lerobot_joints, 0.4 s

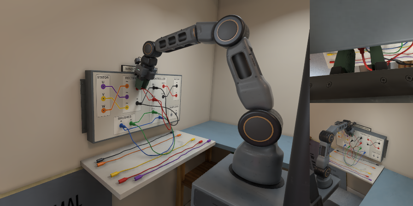R joints -5 15 86 -3 55 6, 589 42 336, 42 -1 -91, 2 -100 1, 27. Torso joints 503. Base. Camera -62 615 378, 69 -71 -15, -72 -70 3
{"j1.pos": -5.5, "j2.pos": 14.6, "j3.pos": 85.7, "j4.pos": -3.3, "j5.pos": 54.9, "j6.pos": 5.7, "grip.pos": 28, "t1.pos": 503.5, "forward.pos": 0.0, "left.pos": 0.0, "turn_left.pos": 0.0}

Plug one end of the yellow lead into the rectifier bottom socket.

{"j1.pos": -8.0, "j2.pos": 10.5, "j3.pos": 84.2, "j4.pos": -0.5, "j5.pos": 65.0, "j6.pos": -3.2, "grip.pos": 71, "t1.pos": 503.5, "forward.pos": 0.0, "left.pos": 0.0, "turn_left.pos": 0.0}
